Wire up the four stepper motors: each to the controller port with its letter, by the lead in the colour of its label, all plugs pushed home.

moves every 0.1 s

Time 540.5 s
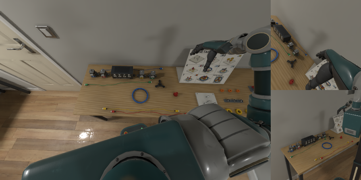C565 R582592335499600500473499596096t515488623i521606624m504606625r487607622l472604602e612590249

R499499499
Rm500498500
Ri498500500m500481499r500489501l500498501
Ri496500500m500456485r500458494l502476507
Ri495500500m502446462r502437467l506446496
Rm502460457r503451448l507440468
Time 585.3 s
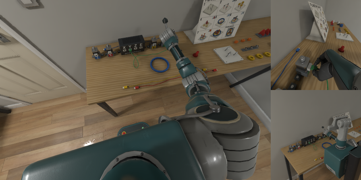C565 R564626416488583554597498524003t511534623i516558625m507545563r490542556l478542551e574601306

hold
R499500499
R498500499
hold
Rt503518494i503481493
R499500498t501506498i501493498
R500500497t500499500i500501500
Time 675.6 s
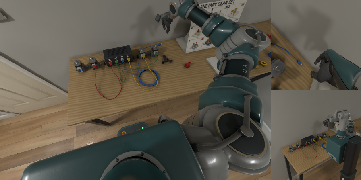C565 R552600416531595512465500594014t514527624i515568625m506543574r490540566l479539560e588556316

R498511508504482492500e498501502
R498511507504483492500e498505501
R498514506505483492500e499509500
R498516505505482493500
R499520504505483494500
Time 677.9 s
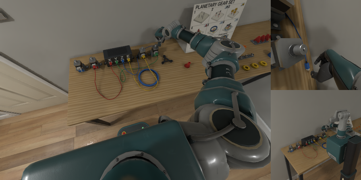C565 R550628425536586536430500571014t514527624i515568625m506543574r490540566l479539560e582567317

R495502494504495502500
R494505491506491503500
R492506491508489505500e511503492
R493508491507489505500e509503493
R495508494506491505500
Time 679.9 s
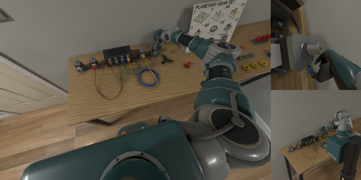C565 R546632428527584547423490562014t515527624i515568625m506543574r490540566l479539560e581569318

R505496499495511495500
R505496499496510496500
R503496499497507497500
R501498499498504498500
R500498499
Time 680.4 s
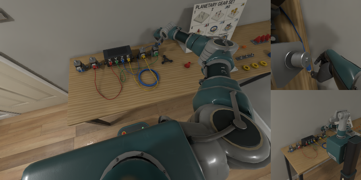C565 R549630428539585536433500574014t515527624i515568625m506543574r490540566l479539560e578568320

hold
hold
hold
R497500497500503500500
R496501496499507501500e495499502
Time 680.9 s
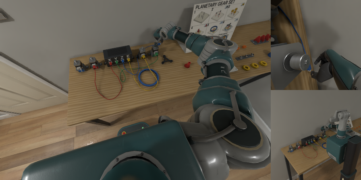C565 R548631428541585534436500577014t515527624i515568625m506543574r490540566l479539560e578568320

R494502495499511501500e492499505
R494502495499514502500
R494504495499515502500
R496505497499513501500
R498508498500508500500
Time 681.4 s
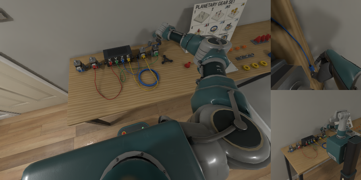C565 R546633426545586523454500589014t515527624i515568625m506543574r490540566l479539560e574568322

R499511498500504500500
hold
R499502498
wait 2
Rt501503500i500498500
R499498499t500505500i500495500
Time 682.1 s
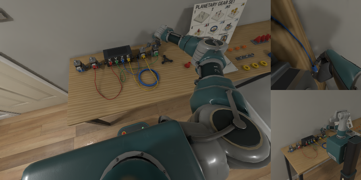C565 R547635426545587522456500590013t515527624i515567625m506543574r490540566l479539560e573570322

Rt500505500
Rt500504500i500495500
Rt500504500i500495500
Rt500504500i501495500
Rt500504500i501494500
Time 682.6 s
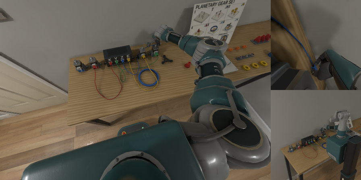C565 R547635426545587522456500590003t515534624i516560626m506543574r490540566l479539560e573569322

Rt500501500i500498500
Rt501506498i501494498m500500499l500500499
Rt501512496i502489496m500500497r500500497l500500497
Rt502515494i503486494l501500497
Rm500500497r500500497
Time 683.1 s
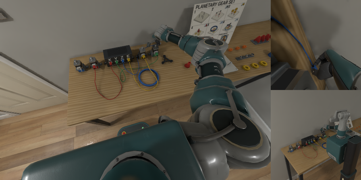C565 R547635426545587522456500590000t515536624i517558625m506544572r490540563l479539557e573569322

Rt502515495i502485494m500500497r500500497l501501498
Rm500500497l501501498
R499494498t502517495i501484494m500500497r500500497l500500498
R499484498t502517494i502483494m500500497r500500497l500500498
R499469499t503517494m500500497l500500498
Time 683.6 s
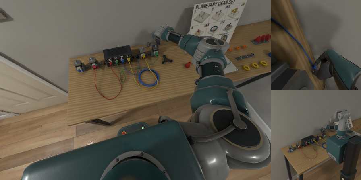C565 R546633426545586522456500590000t515536624i516558625m506544567r491540559l479540554e573568322

R500456499m500500497r500501498l500501498
R499447497
R497443495i503483493m500501498l500501499e509475499
R493443489m500501498r499501499l500501499e509474499
R488446481500501500500
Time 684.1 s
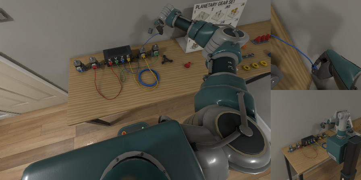C565 R546608424545586522456500590000t515536624i516557625m506545564r490541557l478541552e579558321

R484453471
R480460463499502500500r500502499
R477466458
R475470455499502500500
R475472454
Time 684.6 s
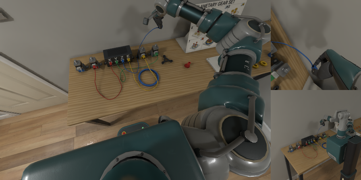C565 R536588406546586521458500591000t515536624i516557625m506545563r490543556l478542551e586551317

R474472453499502500500e505488496
R477472452e505487496
R481472450499502500500e505489496
R491473449e510491492
R501475448499502500500e516492487
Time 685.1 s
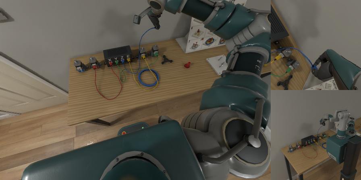C565 R527576384546586520460500592000t515536624i516557625m506545563r490543556l478542551e590545315

R514477450499502500500e521492481
R525480453499502500500
R535484457499502500500
R542489462499502500500
R546491466499502500500
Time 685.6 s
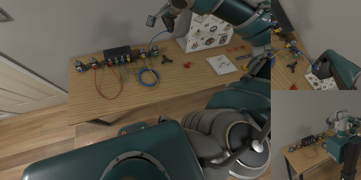C565 R541566359547586519463500593000t515536624i516557625m506545563r490543556l478542551e604544301

R548491467499502500500
R548493468500502500500
R548498469500502500500
R548506472500502500500
R548515475499502500500
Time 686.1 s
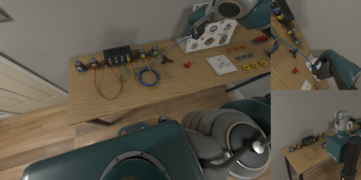C565 R563564346547587518466499594000t515536624i516557625m506545563r490543556l478542551e618549272

R545527480499502500500e512515434
R540537485500502499500
R532545492500502499500
R526550497t504518493
R521553501500502500500e498503473
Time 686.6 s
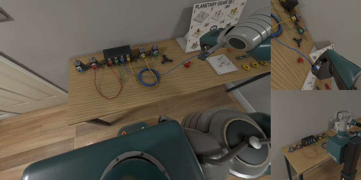C565 R585583339548587515469501595000t515536624i516557625m506545563r490543556l478542551e622552246

R519554503e499502482
R517555504
R517556503500501500500e499500495
R516555503
R512555503501502500500
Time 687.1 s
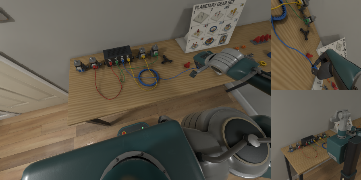C565 R594609341548587514471501596000t515536624i516557625m506545563r490543556l478542551e622553242

R507554501
R503548500
R500538499500500500500e500504515
R499526499e500506510
R499515499e500502507
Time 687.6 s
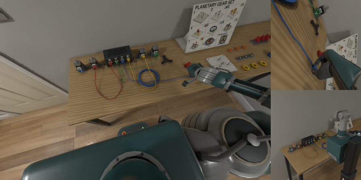C565 R597634341548587514472500596000t515536624i516557625m506545563r490543556l478542551e622554249

Re500500503
R499501500
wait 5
R499499500
hold
hold
hold
Rt501509497i501491497
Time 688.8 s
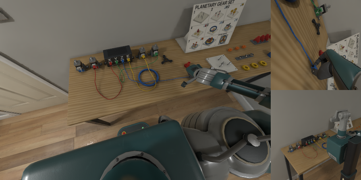C565 R597636342548587514472500596000t515536624i516557625m506545563r490543556l478542551e622554251

R499500500500501499500t499500500i500499500
R499500501500502498500t500499500i500501500
R498500501501504497500t501499500i500502500
R498500502501506495500t501499500i500502500e499496519
R497500503501508494500t500498500i499502500
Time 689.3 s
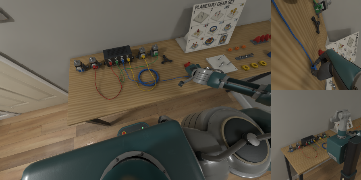C565 R596636343553584511479500598004t515533624i516560626m506545563r490543556l478542551e622554255

R497500503501508494500t500492500i499508500m500499504r500498503l500499501
R497500502501508495500t500489500i500511500r500497504l500498505e498497523
R499500501501505497500i500509500m500499508r500498506
R499500500m500500505l500499503
Rm500500505r500500502l501500502
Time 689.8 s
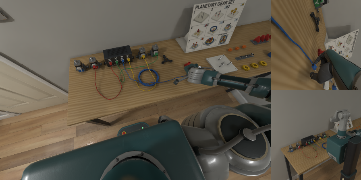C565 R596636343558581507488500599020t515523624i515571626m506543570r490540562l478539556e621553263

Rr500500502
Rm500500502r500500502l501500502
R500499500m500500502r500500502l500500502
R500499502500500499500r500500502
R501499504r500500502l500500501
R501500505
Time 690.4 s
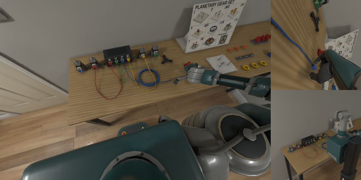C565 R596636345559581507488500599020t515522624i515572626m507543574r490540565l478539559e620553264

R500501503
R500502501
R500503499
R500504499500501500500
R499499499500500500500
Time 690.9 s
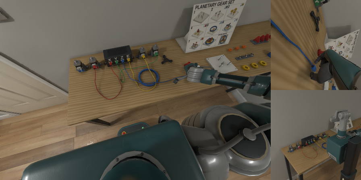C565 R597637346559580508488499599020t515522624i515571626m507543574r490540566l479539559e620553266

hold
hold
hold
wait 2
Rt500502500i500496500
R499499499500501500500t500505500i500494500
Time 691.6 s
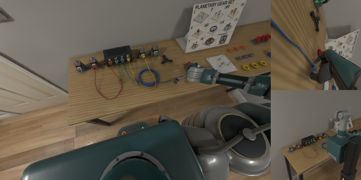C565 R597636346559581507488500599020t515522624i515571626m507543574r490540566l479539559e620553266

Rt500505500i500493500
Rt500505500i500493500
Rt500504500i501493500
Rt500504500i501493500
Rt500504500i501493500
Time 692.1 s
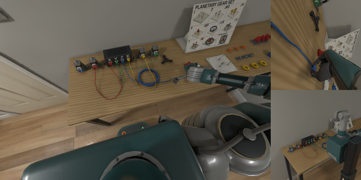C565 R597636346559581507489500599007t515530624i516560626m507543574r490540566l479539559e620553266

Rt500504500i501493499
Rt500502499
Rt500508497i501490496m500500498r500500498l500500499
Rt501512496i502488495m500500497r500500497l501500497
Rt501508498i501494498m500500497r500500497
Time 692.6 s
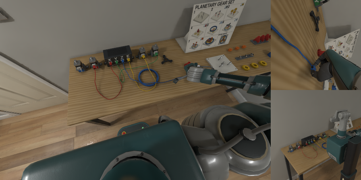C565 R597636346559581507489500599005t515530624i516557626m507543573r490540565l478539559e620553266

Rm500500497r500500497l501501497
Rm500500497r500500497
Rm500500497r500500497l500500498
R500500499m500500497r500500497l500500498
hold
Rm500500497r500501499l500501499
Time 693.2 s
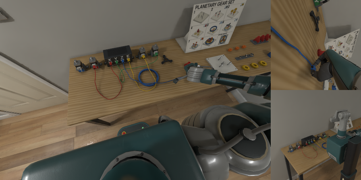C565 R597636346559581507489500599005t515531624i516557626m507544566r490540559l479540553e620553266

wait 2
Rm500501500r499501499
Rt501508498i501492497m500501500l500500499
Rt501509498i501491497m500501499
Rt501508498i501492497r500501498l500501499
Rt501507498i501493498r500501499
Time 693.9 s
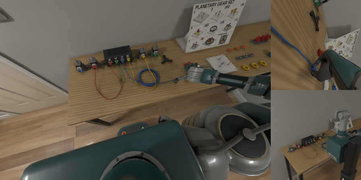C565 R597636346559581507489500599005t515531624i516557626m507545564r490542558l478541552e620553266

hold
R498495500t501509498i501492498
R497485500500499500500i501491497
R495471501500497500500m500500499r500501499
R493457502500493500500l500500499
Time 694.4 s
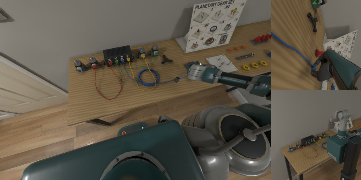C565 R596633346559581507488500599005t515531624i516557626m507545564r490542557l478542552e621552262

R486449505500489500500
R476449508500486500500
R464456511500484501500
R456465514500484501500m500500499
R450472515500483500500
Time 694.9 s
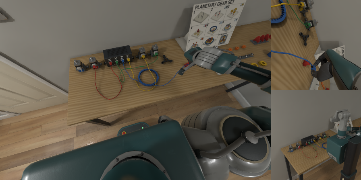C565 R583608351555581521464500593005t515530624i516557626m507545563r490543556l478542551e621552259

R448475515500483500500
R448475515500482500500
R449475515500482501500
R448475515500481501500
R448475515500481501500
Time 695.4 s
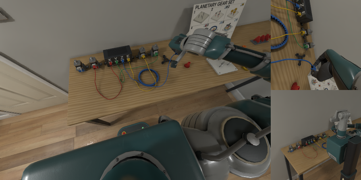C565 R559597358547581535439500579005t515530624i516557626m507545563r490543556l478542551e618551275

R448475513500481500500
R447477511501481501500t502512497i502490497
R445481507501481501500t501510497i501492497
R444485503500480501500t502511497i502490496
R442489499500480500500t501509498i501491497e481486530
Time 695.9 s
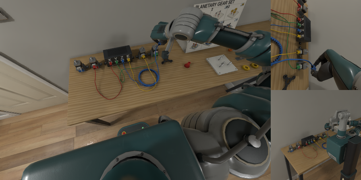C565 R529585364530581550414500552005t515531624i516557626m507545563r490543556l478542551e609548293

R442494495500481500500i502490497e480483529
R442498490500481501500i502491497
R444504485500481501500
R445506482500481501500i501491497
R445509480500482501500
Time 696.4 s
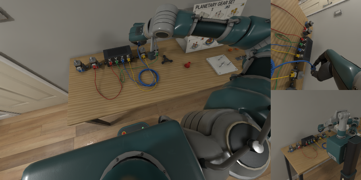C565 R503585360514581557403500524005t515531624i517557626m507545562r490543556l478542551e597543308

R445510479500482501500
R445511479500482500500e470499525
R446510479500483500500
R446510479500484501500t501511497i501489497
R445510479500484501500t501509497i501491497
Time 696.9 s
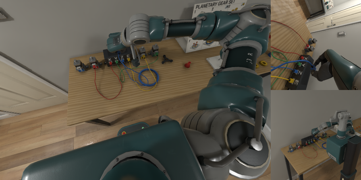C565 R475590350497581558400501493005t515531624i516557626m507545562r490543556l478542551e580543321

R445510480500485501500
R445510479500488501500e454502519
R445510479500492500500t502511497i502489496e450505518
R445510479t502513497i502488496e445507515
R444510479t502515496i503486495
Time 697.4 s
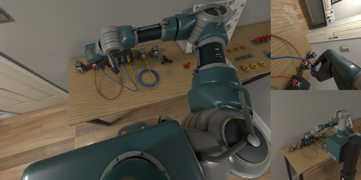C565 R444597339484581556404500473005t516531624i516557626m507545562r490543556l478542551e555547331

R445512479t502517495i503484494
R444509479t502518494i503482493
R445512482t502519494i502481492
R445516488e445512495
R451522499
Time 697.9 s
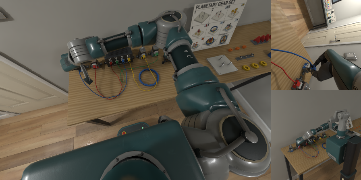C565 R416602331485582556404500473004t515532624i516557626m507545562r490543556l478542551e526552332

R460528514
R472529523
R483524522
R491515515501499501500
R497507507
